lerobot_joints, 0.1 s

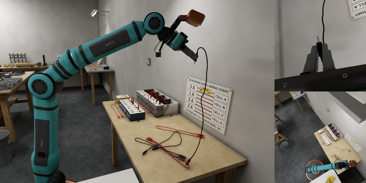R joints 33 2 64 0 59 -4, 678 -397 563, 68 -44 -58, 50 86 -6, 10. Camera 76 -890 619, 51 81 -28, 85 -53 1
{"j1.pos": 32.7, "j2.pos": 1.9, "j3.pos": 64.3, "j4.pos": -0.1, "j5.pos": 59.0, "j6.pos": -4.3, "grip.pos": 9}

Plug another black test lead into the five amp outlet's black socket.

{"j1.pos": 32.8, "j2.pos": 2.9, "j3.pos": 58.4, "j4.pos": 1.0, "j5.pos": 53.1, "j6.pos": -2.7, "grip.pos": 0}
